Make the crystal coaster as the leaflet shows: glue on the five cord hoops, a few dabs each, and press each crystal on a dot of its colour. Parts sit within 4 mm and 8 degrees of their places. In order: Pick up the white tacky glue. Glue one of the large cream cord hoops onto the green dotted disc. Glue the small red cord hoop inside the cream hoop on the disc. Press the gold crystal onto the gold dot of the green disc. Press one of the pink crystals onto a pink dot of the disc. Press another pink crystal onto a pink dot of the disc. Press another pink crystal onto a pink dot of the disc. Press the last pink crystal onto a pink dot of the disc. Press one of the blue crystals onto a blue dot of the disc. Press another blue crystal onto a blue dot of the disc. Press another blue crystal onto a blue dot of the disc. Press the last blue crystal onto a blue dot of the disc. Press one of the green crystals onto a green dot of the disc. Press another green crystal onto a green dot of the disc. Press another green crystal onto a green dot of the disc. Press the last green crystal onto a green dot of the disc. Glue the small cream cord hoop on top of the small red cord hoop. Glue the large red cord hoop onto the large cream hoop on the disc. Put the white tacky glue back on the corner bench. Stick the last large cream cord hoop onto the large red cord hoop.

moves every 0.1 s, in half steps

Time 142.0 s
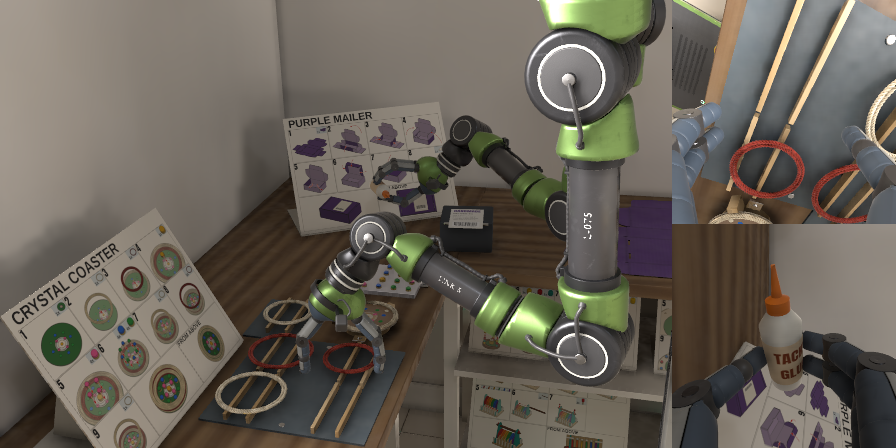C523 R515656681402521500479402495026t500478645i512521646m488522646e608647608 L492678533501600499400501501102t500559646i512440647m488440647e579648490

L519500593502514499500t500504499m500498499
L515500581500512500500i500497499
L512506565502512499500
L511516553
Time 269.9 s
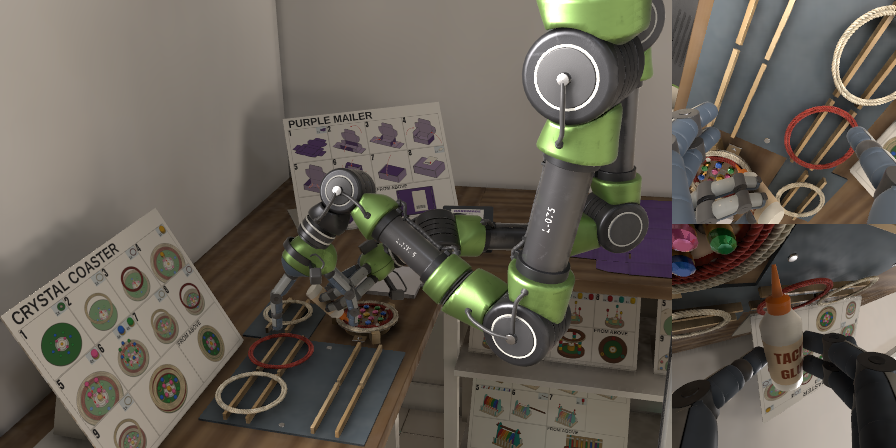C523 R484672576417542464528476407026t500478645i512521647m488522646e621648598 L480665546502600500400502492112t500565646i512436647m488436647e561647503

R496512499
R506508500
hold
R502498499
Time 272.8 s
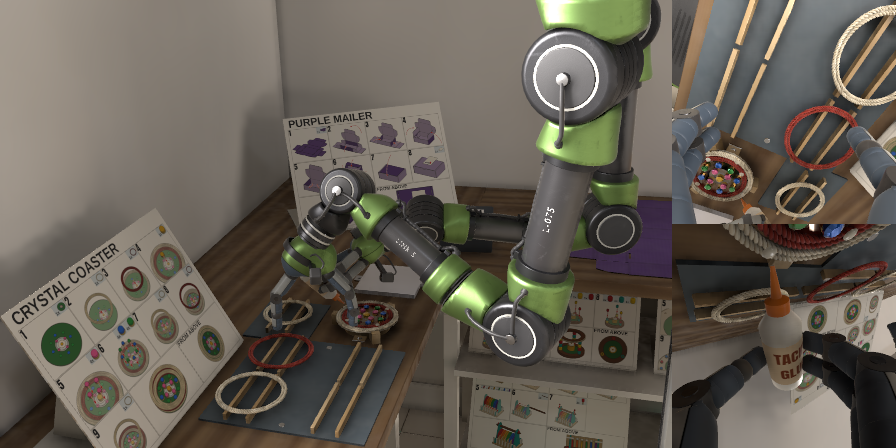C523 R482672596416543465527477407026t500478645i512521646m488522647e620648596 L481665546502600500400502492112t500565646i512436647m488436647e561647503

R542504514
R523512507
R506512500
R500508500
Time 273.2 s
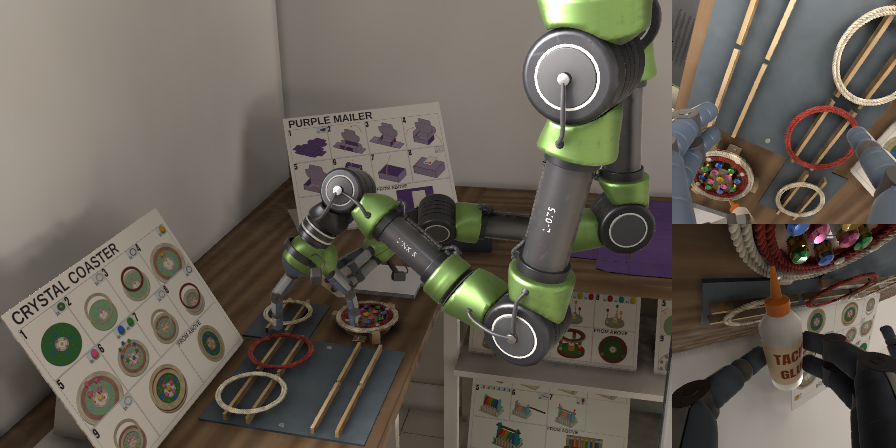C523 R487673598416543465527477407026t500478645i512521646m488522647e624647596 L481665546502600500400502492112t500565646i512436647m488436647e561647503

hold
R502498499
R508490499
R523484501i500494498
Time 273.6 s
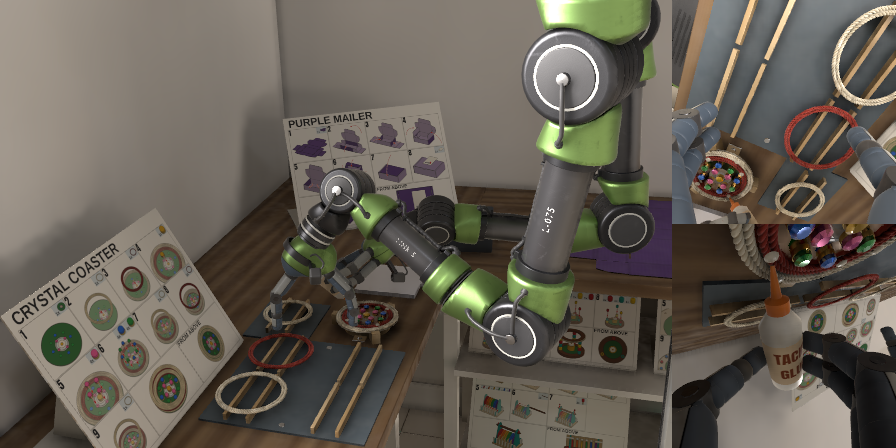C523 R487673598416543465527477407026t500478645i512521646m488522647e625647596 L481665546502600500400502492112t500565646i512436647m488436647e561647503

R561484506
R593490510
R580504508
R543512503 L502500506
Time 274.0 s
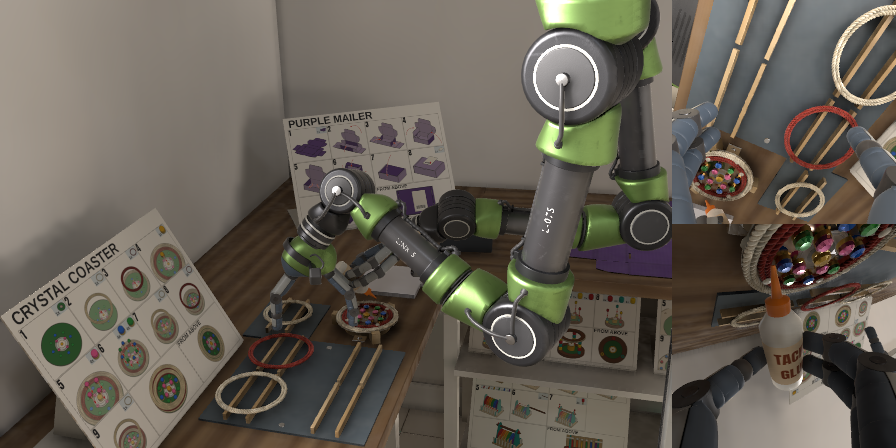C523 R497671599417543465527477407026t500478645i512521646m488522647e636646595 L481665546502600500400502492112t500565646i512436647m488436647e561647503

R508512499 L489508539
R497510499 L474520577
L464528606
R500498500 L464530618
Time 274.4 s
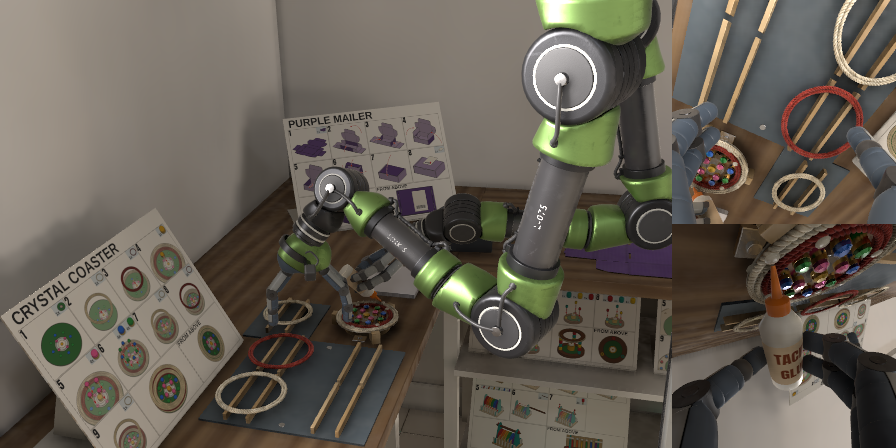C523 R499673599416543465527477407026t500478645i512521646m488522647e637645594 L478667554502600500400502492112t500565646i512436647m488436647e556645508

R502486499 L467528622
R504472505496502501500 L467528622
R507460542481516500500 L466528618
R511454582464534499500 L465526614
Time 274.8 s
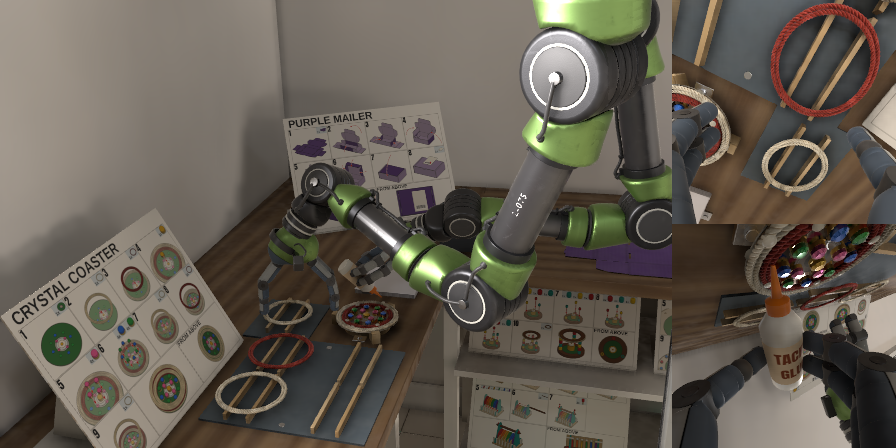C523 R500670601416542466525474407026t500478645i512521646m488522647e637645594 L471673576502600499400502492112t500565646i512436647m488436647e547641520

R516450617451546499500 L469524602
R521452627445550499500 L474522590
R527456632443550499500 L479524572
R532460633439548500500 L484528555
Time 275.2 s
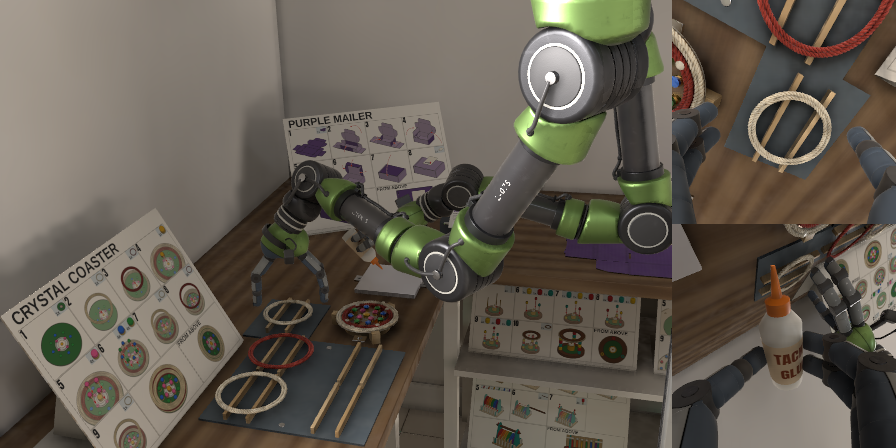C523 R502663619409535477503450413026t500478645i512521646m488522647e634646590 L466677591502600499400502492112t500565646i512436647m488436647e540634531

R534468634437546499500 L490534535
R535474636435542502500 L495534516
R535482636435536502500 L499526504
R533488638436532503500
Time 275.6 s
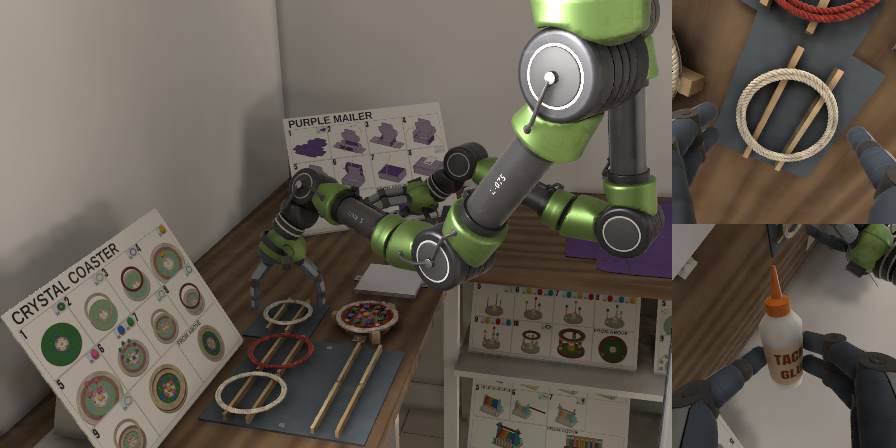C523 R508658645404528491482420443026t500478645i512521646m488522647e625647589 L464683597502600500400502492112t500565646i512436647m488436647e538632534

R531490639439528505500
R530492640441524506500
R531490639443524505500
R533488632449522506500
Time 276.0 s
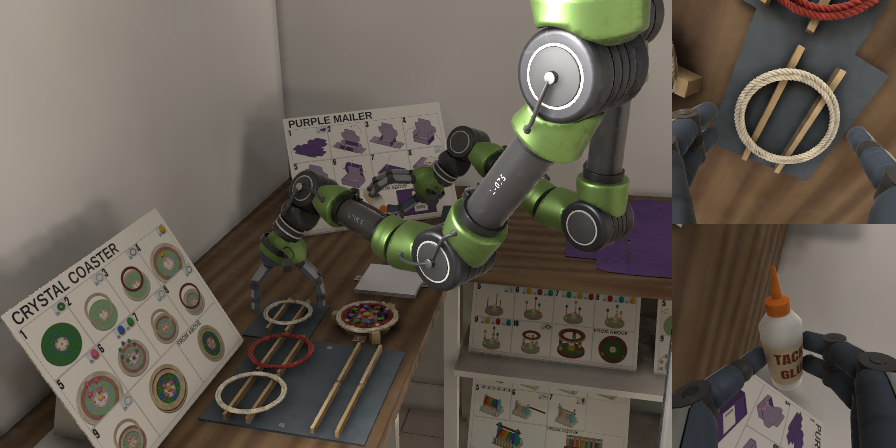C523 R512657669403522496479405478026t500478645i512521646m488522647e613648600 L464684597502600500400502492112t500565646i512436647m488436647e538632534

R525490593463516503500
R515494548
R504496513494504500500
hold
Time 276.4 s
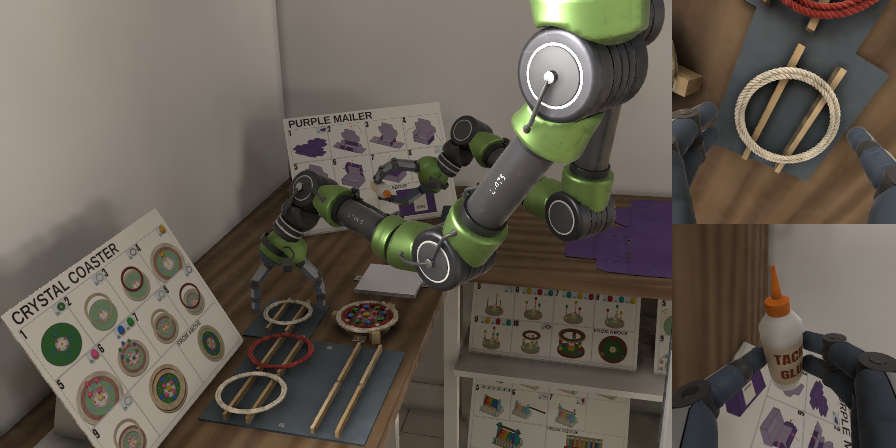C523 R516656681402521499480402495026t500478645i512521646m488522647e609647608 L465684597502600500400502492112t500565646i512436647m488436647e538632534

hold
hold
R501498497
L502500499t500496500i500504500m500504500
L499512498t500495500m500505500
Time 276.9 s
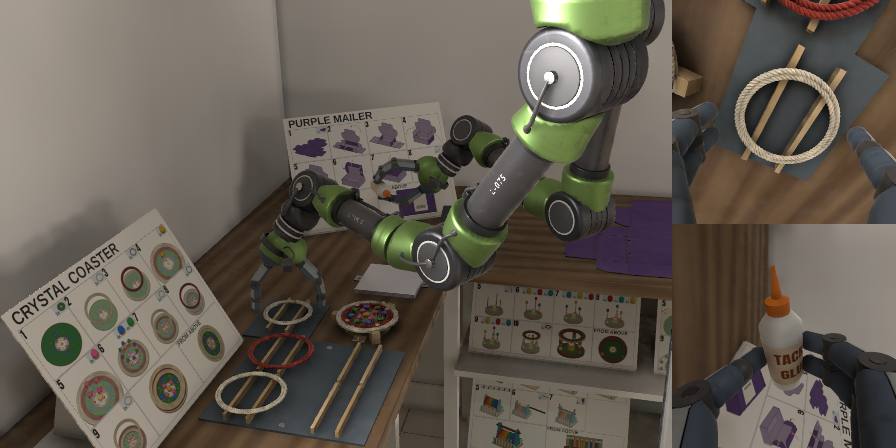C523 R515655681402521500479402495026t500478645i512521646m488522647e609647608 L465684597502600500400502492110t500564646i512437647m488437647e538632534

L499522496501502502500i500504500m500505500
L499520496t500496500i500504500m500505500
Lt500496500i500505500m500505500
Lt500496500m500505500
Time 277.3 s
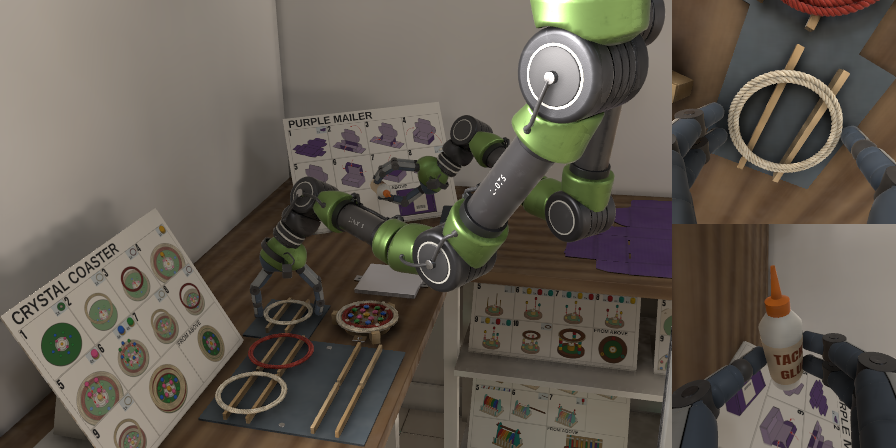C523 R515655681402521500479402495026t500478645i512521646m488522647e609647608 L464687597501600500400501493099t500558646i512442647m488443647e539632534

L501500497t500496500i500505500m500505500
Lt500501500i500505500m500501500
Lt500501500i500505500
Lt500497500i500501500m500503500
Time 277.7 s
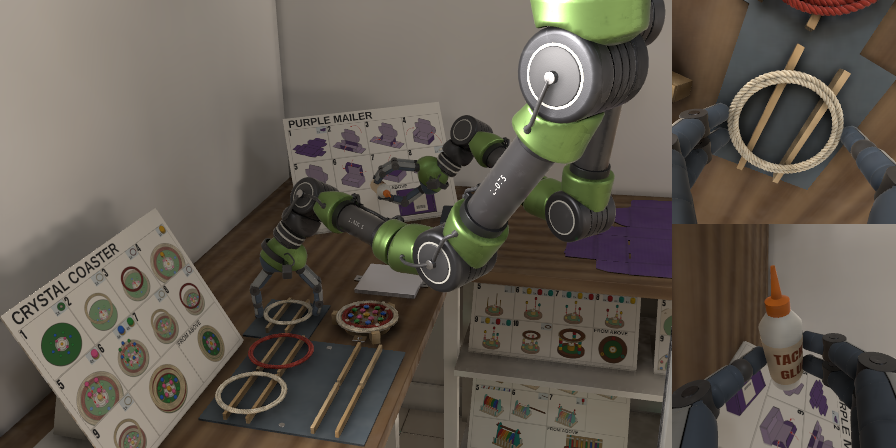C523 R515655681402521500479402495026t500478645i512521646m488522647e609647608 L464687597501600500400501493096t500558645i512446647m488445646e539632533

Rm500493498 L503492497t500491501i500502501m500505501
L511458494t500488501i500505501m500508501
L524424490
L560426477i500508500m500509500
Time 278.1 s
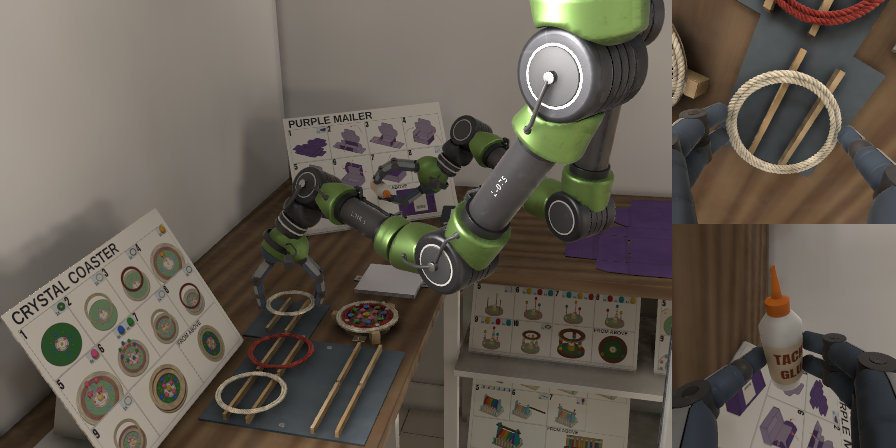C523 R515656681402521500479402495026t500478645i512521646m488522646e609647608 L465682597501600500400501493093t500555646i512445647m488445647e539633533

L595452462
L621480451
L629494449m500509501
L625498450
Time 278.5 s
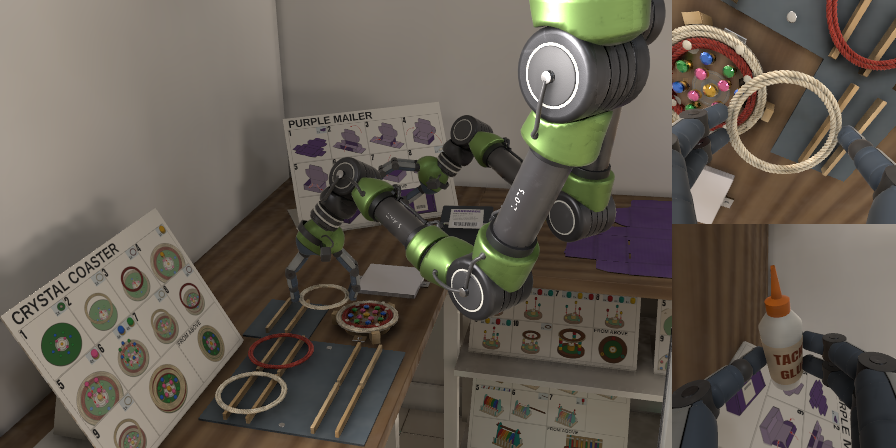C523 R516655681402521500479402495026t500478645i512521646m488522646e609647608 L485676589500600500400500493093t500555646i512446647m488446646e551640524

L618500454
L601500460
L582500468
L552500477
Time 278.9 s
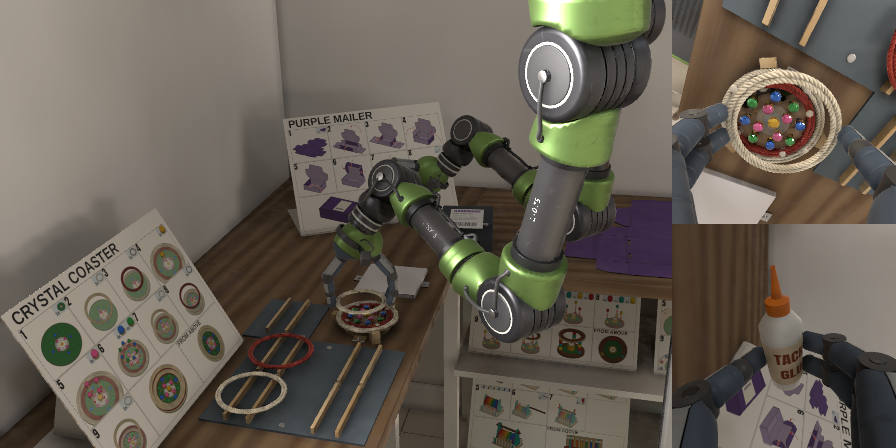C523 R516655681402521500479402495026t500478645i512521646m488522646e609647608 L502676583500600500400500493093t500555646i512446647m488446647e561645514

hold
hold
L503500497
hold
hold
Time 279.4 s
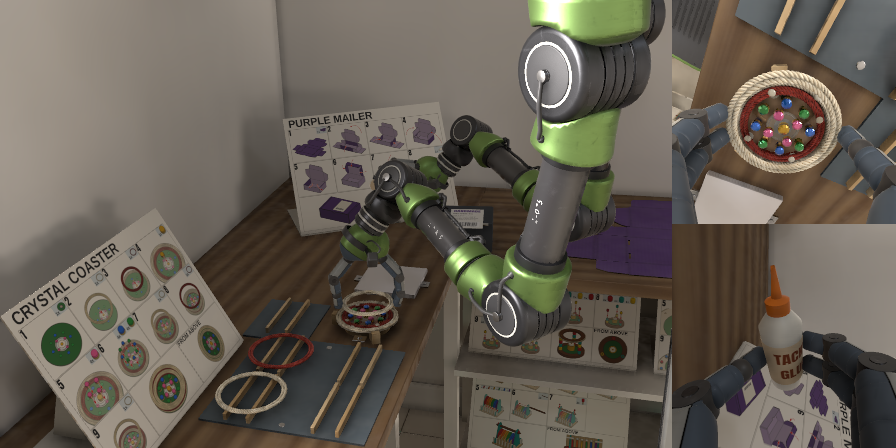C523 R515655681402521500479402495026t500478645i512521646m488522646e609647608 L504676582501600500400501493093t500555646i512446647m488446647e562646512

hold
L501508508
L502518518
L500526525502498499500
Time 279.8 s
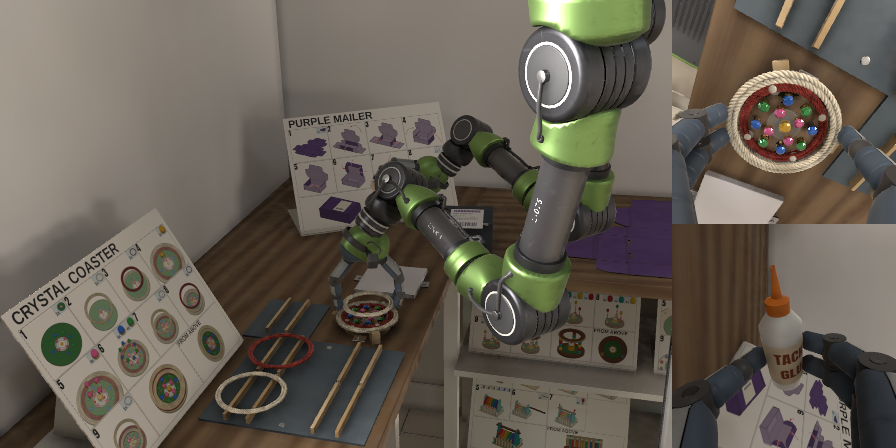C523 R515655681402521500479402495026t500478645i512521646m488522646e609647608 L504678584501600500400501493093t500555646i512446647m488446647e562645513

L502528525
L500524519
L501520508
L501516502
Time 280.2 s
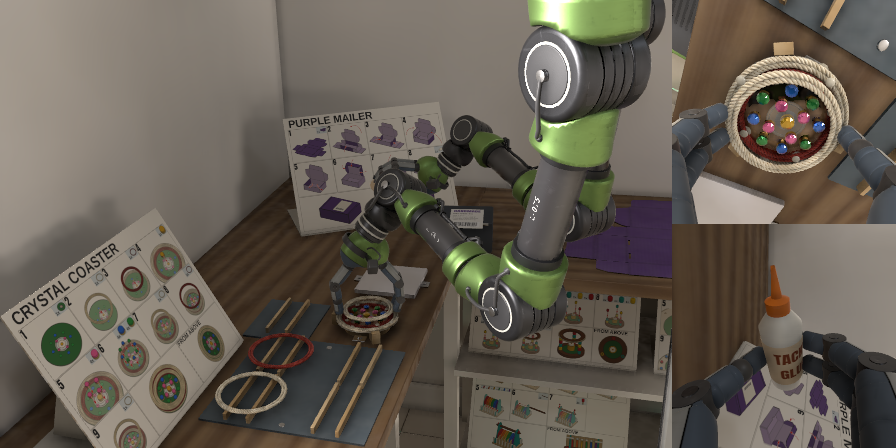C523 R515655681402521500479402495026t500478645i512521646m488522646e609647608 L504682588501600500400501492093t500555646i512446647m488446647e561645515

L501512497
hold
hold
hold
hold
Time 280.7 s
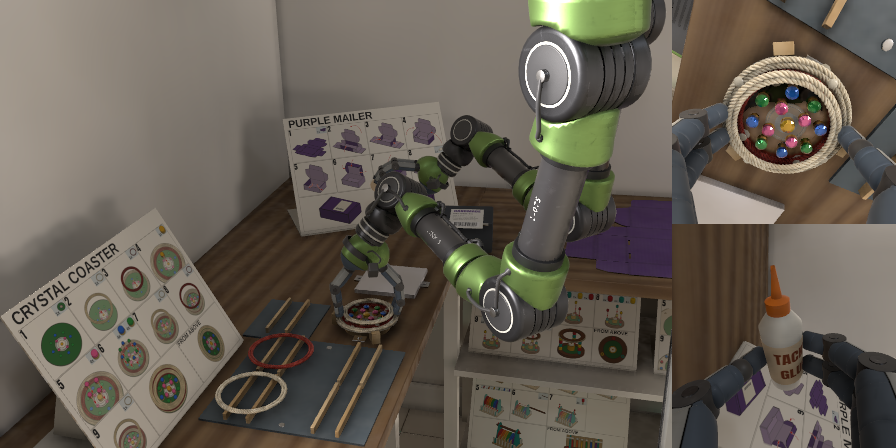C523 R516655681402521500479402495026t500478645i512521646m488522646e609647608 L504683588501600501400501492093t500555646i512446647m488446647e562645515

L499500498
L497500499499500498500
hold
hold
hold
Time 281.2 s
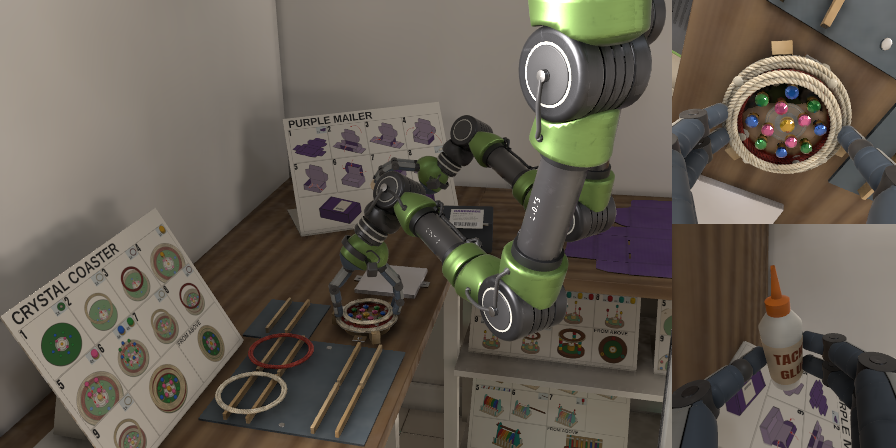C523 R515655681402521500479402495026t500478645i512521646m488522646e609647608 L503683588501600500400501492093t500555646i512446647m488446647e561645515

hold
L501500497498500501500t500495500i500504500m500504500
Lt500501500i500500501m500500501
Lt500501500i500498500m500498500
Lt500503500i500497500m500497500
